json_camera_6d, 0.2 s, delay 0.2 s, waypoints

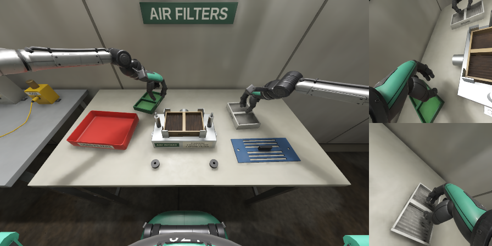R 297 -74 600, 0 64 77, -9 -76 64, 28, tips 15 25 124, 24 68 126, 7 69 125, -10 41 66, -21 39 60. L -123 -125 575, -1 65 76, -73 52 -45, 28, tips 15 -25 124, 24 -68 125, 6 -68 125, -10 -41 65, -22 -39 59. Base. Head 0 41. Camera 1273, 0 -65 -76
{"right": {"position": [0.297, -0.074, 0.600], "rotation": [-0.996, 0.069, -0.057, -0.089, -0.763, 0.641], "gripper": 0.028, "thumb": [0.015, 0.025, 0.124], "index": [0.024, 0.068, 0.126], "middle": [0.007, 0.069, 0.125], "ring": [-0.010, 0.041, 0.066], "little": [-0.021, 0.039, 0.060]}, "left": {"position": [-0.123, -0.125, 0.575], "rotation": [0.688, 0.559, -0.463, -0.726, 0.520, -0.450], "gripper": 0.028, "thumb": [0.015, -0.025, 0.124], "index": [0.024, -0.068, 0.125], "middle": [0.006, -0.068, 0.125], "ring": [-0.010, -0.041, 0.065], "little": [-0.022, -0.039, 0.059]}, "base": [0.000, 0.000, 0.000], "head": [-0.004, 0.723]}

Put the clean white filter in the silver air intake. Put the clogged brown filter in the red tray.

{"right": {"position": [0.298, -0.074, 0.599], "rotation": [-0.997, 0.065, -0.052, -0.083, -0.763, 0.641], "gripper": 0.028, "thumb": [0.015, 0.025, 0.124], "index": [0.024, 0.068, 0.126], "middle": [0.007, 0.069, 0.125], "ring": [-0.010, 0.041, 0.065], "little": [-0.021, 0.039, 0.060]}, "left": {"position": [-0.045, -0.075, 0.502], "rotation": [0.268, 0.734, -0.624, -0.963, 0.197, -0.182], "gripper": 0.028, "thumb": [0.015, -0.025, 0.124], "index": [0.024, -0.068, 0.125], "middle": [0.006, -0.068, 0.125], "ring": [-0.010, -0.041, 0.065], "little": [-0.021, -0.039, 0.059]}, "base": [0.000, 0.000, 0.000], "head": [-0.003, 0.723]}
